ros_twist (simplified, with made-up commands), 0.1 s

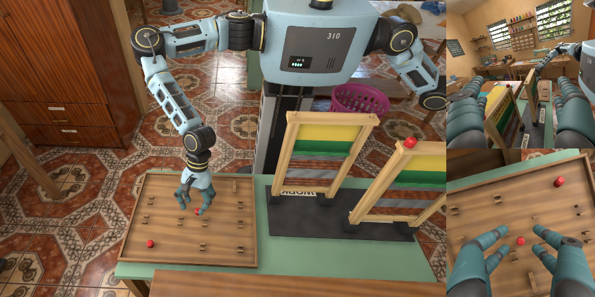R 470 -348 862, 33 -9 -94, -26 -97 0, 38, tips 18 -27 131, 19 27 131, -19 27 131, -19 -27 131. L 315 323 1295, 35 -93 -7, -92 -33 -22, 112, tips 19 66 131, 19 -66 131, -19 -66 131, -19 66 131. Base. Camera 890 -250 1556, -69 -2 -73, -4 100 1

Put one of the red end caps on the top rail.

right_twist: {linear: {x: 0.010, y: 0.002, z: -0.105}, angular: {x: 0.00, y: 0.00, z: 0.00}}
right_gripper: {position: 0.038}
right_thumb: {thumb_x: 0.000, thumb_y: 0.000, thumb_z: 0.000}
right_index: {index_x: 0.000, index_y: 0.000, index_z: 0.000}
right_middle: {middle_x: 0.000, middle_y: 0.000, middle_z: 0.000}
right_ring: {ring_x: 0.000, ring_y: 0.000, ring_z: 0.000}
left_twist: {linear: {x: 0.000, y: 0.000, z: 0.000}, angular: {x: 0.00, y: 0.00, z: 0.00}}
left_gripper: {position: 0.112}
left_thumb: {thumb_x: 0.000, thumb_y: 0.000, thumb_z: 0.000}
left_index: {index_x: 0.000, index_y: 0.000, index_z: 0.000}
left_middle: {middle_x: 0.000, middle_y: 0.000, middle_z: 0.000}
left_ring: {ring_x: 0.000, ring_y: 0.000, ring_z: 0.000}
cmd_vel: {linear: {x: 0.000, y: 0.000}, angular: {z: 0.00}}
